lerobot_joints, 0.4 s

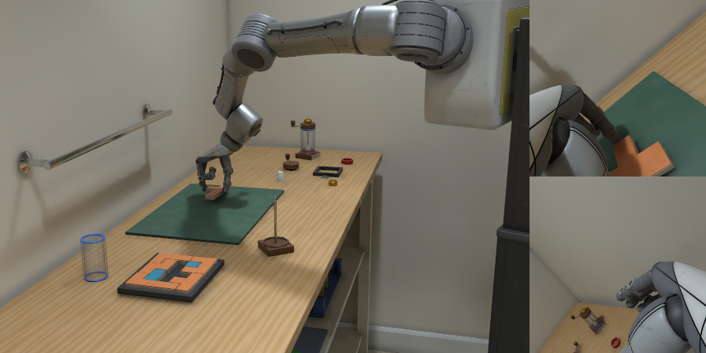R joints -30 33 78 135 -93 79 -115, 293 -485 403, 70 55 -47, 57 -82 -10, 104, tips 9 -10 133, 25 112 135, 7 113 135, -11 113 131. L joints 87 21 -119 54 -112 41 -87, 762 86 37, 2 1 -100, -97 -26 -2, 33, tips 13 -15 134, 17 -80 135, 7 -47 74, -11 -43 66. Torso joints 820. Base. Camera -468 1495 600, 57 -77 -27, -81 -59 -1
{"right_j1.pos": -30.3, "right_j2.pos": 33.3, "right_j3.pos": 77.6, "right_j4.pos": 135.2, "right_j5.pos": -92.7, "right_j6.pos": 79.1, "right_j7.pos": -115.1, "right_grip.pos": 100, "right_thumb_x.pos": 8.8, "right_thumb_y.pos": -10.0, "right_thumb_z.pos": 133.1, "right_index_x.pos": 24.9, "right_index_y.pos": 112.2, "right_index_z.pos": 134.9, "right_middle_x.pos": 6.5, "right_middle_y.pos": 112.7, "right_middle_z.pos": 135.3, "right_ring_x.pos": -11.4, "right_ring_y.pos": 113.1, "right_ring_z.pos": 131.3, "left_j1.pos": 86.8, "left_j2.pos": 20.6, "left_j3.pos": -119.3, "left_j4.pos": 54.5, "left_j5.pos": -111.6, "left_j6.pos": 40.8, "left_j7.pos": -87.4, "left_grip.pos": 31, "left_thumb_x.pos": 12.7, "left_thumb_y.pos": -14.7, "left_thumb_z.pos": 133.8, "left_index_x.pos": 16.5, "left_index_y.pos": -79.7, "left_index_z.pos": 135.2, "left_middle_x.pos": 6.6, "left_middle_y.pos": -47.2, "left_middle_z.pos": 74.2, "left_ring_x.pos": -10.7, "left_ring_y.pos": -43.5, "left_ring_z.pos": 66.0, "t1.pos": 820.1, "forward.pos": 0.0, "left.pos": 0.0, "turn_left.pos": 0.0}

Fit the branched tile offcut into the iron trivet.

{"right_j1.pos": -30.3, "right_j2.pos": 33.3, "right_j3.pos": 77.5, "right_j4.pos": 135.2, "right_j5.pos": -92.8, "right_j6.pos": 79.1, "right_j7.pos": -115.1, "right_grip.pos": 100, "right_thumb_x.pos": 8.8, "right_thumb_y.pos": -9.9, "right_thumb_z.pos": 133.1, "right_index_x.pos": 24.9, "right_index_y.pos": 112.2, "right_index_z.pos": 134.9, "right_middle_x.pos": 6.5, "right_middle_y.pos": 112.7, "right_middle_z.pos": 135.4, "right_ring_x.pos": -11.4, "right_ring_y.pos": 113.0, "right_ring_z.pos": 131.4, "left_j1.pos": 90.6, "left_j2.pos": 27.0, "left_j3.pos": -121.1, "left_j4.pos": 66.8, "left_j5.pos": -112.1, "left_j6.pos": 52.2, "left_j7.pos": -68.6, "left_grip.pos": 17, "left_thumb_x.pos": 12.7, "left_thumb_y.pos": -28.0, "left_thumb_z.pos": 133.1, "left_index_x.pos": 17.6, "left_index_y.pos": -67.6, "left_index_z.pos": 133.1, "left_middle_x.pos": 6.6, "left_middle_y.pos": -47.2, "left_middle_z.pos": 69.3, "left_ring_x.pos": -10.7, "left_ring_y.pos": -44.8, "left_ring_z.pos": 61.1, "t1.pos": 820.1, "forward.pos": 0.0, "left.pos": 0.2, "turn_left.pos": 0.0}
